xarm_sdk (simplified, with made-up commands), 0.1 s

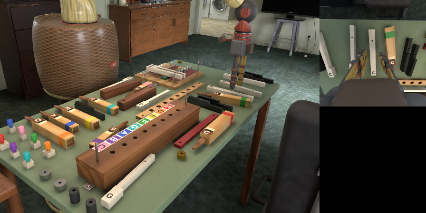R 773 -3 65, 0 -1 -100, -22 -98 1, 40. Base. Camera 847 -1108 468, -31 84 -44, 93 35 3
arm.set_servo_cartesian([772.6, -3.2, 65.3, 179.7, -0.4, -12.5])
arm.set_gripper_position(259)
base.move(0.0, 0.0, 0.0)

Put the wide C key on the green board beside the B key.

arm.set_servo_cartesian([772.4, -2.4, 52.4, 179.7, -0.4, -12.5])
arm.set_gripper_position(193)
